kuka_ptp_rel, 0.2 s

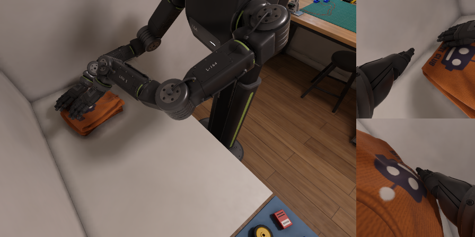R joints 26 21 -18 62 65 -27 -45, 653 -226 30, 40 17 -90, 82 37 43, 26, tips 46 86 65, 23 121 81, 3 128 86, -15 122 82, -34 103 72. L joints 65 5 -86 78 23 -78 82, 576 -71 135, 9 1 -100, -99 -5 -9, 25, tips 46 -87 62, 23 -120 82, 4 -129 85, -15 -122 81, -33 -103 71. Torso joints 780. Base. Camera 529 539 738, -29 -54 -79, -88 48 -1

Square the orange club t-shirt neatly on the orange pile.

R: PTP_REL {A1 -4.75, A2 2.01, A3 1.39, A4 6.49, A5 -2.62, A6 -0.24, A7 3.98}
R: GRIP(25.2)
R: SET_thumb({thumb_x 1.9, thumb_y -0.1, thumb_z -0.8})
L: PTP_REL {A1 -0.01, A2 -0.02, A3 0.00, A4 -0.07, A5 0.01, A6 0.05, A7 -0.02}
L: GRIP(24.6)
